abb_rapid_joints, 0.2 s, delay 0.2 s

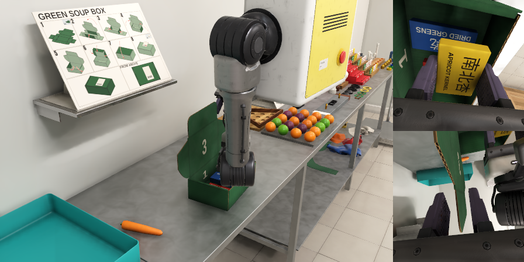R joints 52 60 -85 112 111 -43 -72, 381 -173 264, -13 75 -64, -99 -17 0, 30. L joints 2 -7 -55 95 -2 -102 155, 260 -101 116, 0 0 -100, -98 -18 0, 54. Torso joints 622. Base. Camera -441 942 763, 60 -70 -39, -76 -65 0
T_ROB_R: MoveAbsJ [52.1,59.8,-85.0,112.2,111.3,-43.5,-72.4], vmax, fine, tool0;
T_ROB_R: g_MoveTo 29.7;
T_ROB_L: MoveAbsJ [2.2,-6.8,-54.6,95.1,-2.0,-101.7,155.0], vmax, fine, tool0;
T_ROB_L: g_MoveTo 54.2;
Set_torso [622.5];
Set_base [0.0,0.0,0.0];

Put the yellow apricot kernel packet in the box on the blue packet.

T_ROB_R: MoveAbsJ [52.1,59.8,-85.0,112.2,111.2,-43.5,-72.4], vmax, fine, tool0;
T_ROB_L: MoveAbsJ [1.6,-6.8,-53.6,84.5,-2.5,-90.6,154.2], vmax, fine, tool0;
T_ROB_L: g_MoveTo 51.3;
Set_base [0.0,-0.2,0.0];
